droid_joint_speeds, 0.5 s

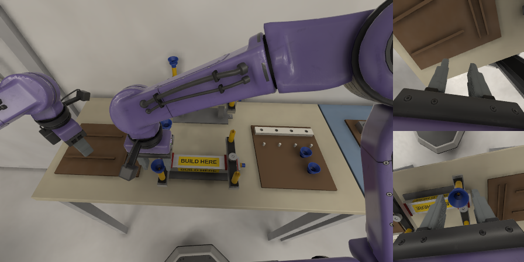R joints 140 -5 60 100 -19 -70 100, 360 89 1021, 0 0 -100, 10 100 0, 50. L joints 100 76 86 118 -47 -115 -140, 437 318 1002, 0 0 -100, -64 -77 0, 38. Torso joints 756. Base. Camera 125 -3 1464, 61 -3 -79, -5 -100 0

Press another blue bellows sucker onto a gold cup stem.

[0.08, 0.41, -0.16, 0.35, -0.14, 0.05, -0.15, 0.47, 0.00, 0.00, 0.00, 0.00, 0.00, 0.00, 0.00, 0.60, 0.000, 0.000, 0.000, 0.000]
